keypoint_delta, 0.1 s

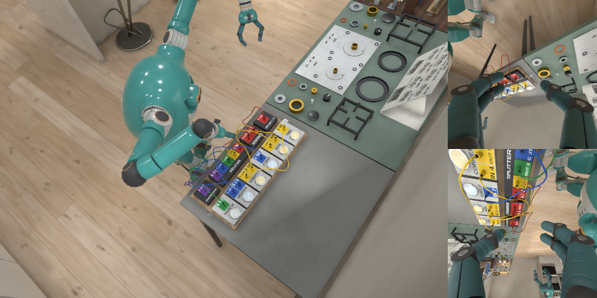R -162 1213 742, 22 87 44, -90 1 44, 60, tips 0 -39 145, 12 39 146, -12 38 147. L -24 1213 1256, 11 86 -49, 97 1 24, 60, tips 0 39 145, 12 -38 146, -12 -38 147. Base. Camera 1475, -12 87 48, 99 13 0

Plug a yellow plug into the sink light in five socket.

R504501499494501501502500497t500500500i500500500m500500500 L503501498505500502496500500t500500500i500500500m500500500 B498502500
